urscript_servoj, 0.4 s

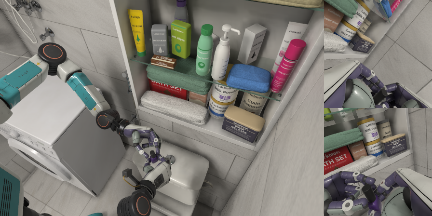R joints 65 46 -85 115 -152 30 -67, 507 31 1027, -1 82 -58, 100 1 0, 20, tips 14 29 121, 24 63 123, 7 66 123, -8 29 64, -17 31 56. L joints 88 55 -120 116 -61 -24 -138, 503 41 1062, 7 -97 -22, -100 -7 1, 27, tips 15 -27 122, 23 -69 123, 7 -68 123, -9 -31 78, -18 -32 70. Torso joints 479. Camera 465 -319 1755, 16 61 -78, 94 -32 -6
servoj([1.1425, 0.7965, -1.4826, 1.9991, -2.6466, 0.5262, -1.1764]) # right
rq_move(199) # right
set_thumb([0.014, 0.029, 0.121]) # right
set_index([0.024, 0.063, 0.123]) # right
set_middle([0.007, 0.066, 0.123]) # right
set_ring([-0.008, 0.029, 0.064]) # right
set_little([-0.017, 0.031, 0.056]) # right
servoj([1.5370, 0.9625, -2.0917, 2.0229, -1.0652, -0.4200, -2.4080]) # left
rq_move(181) # left
set_thumb([0.015, -0.027, 0.122]) # left
set_index([0.023, -0.069, 0.123]) # left
set_middle([0.007, -0.068, 0.123]) # left
set_ring([-0.009, -0.031, 0.078]) # left
set_little([-0.018, -0.032, 0.070]) # left
set_torso([0.479])

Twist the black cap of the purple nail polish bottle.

rq_move(240) # right
set_thumb([0.017, 0.057, 0.110]) # right
set_index([0.022, 0.047, 0.118]) # right
set_middle([0.006, 0.052, 0.117]) # right
set_ring([-0.009, 0.029, 0.063]) # right
set_little([-0.016, 0.031, 0.058]) # right
servoj([1.5372, 0.9619, -2.0924, 2.0232, -1.0614, -0.4227, -2.4107]) # left
rq_move(203) # left
set_thumb([0.015, -0.031, 0.122]) # left
set_index([0.023, -0.065, 0.123]) # left
set_middle([0.007, -0.064, 0.123]) # left
set_little([-0.018, -0.032, 0.071]) # left
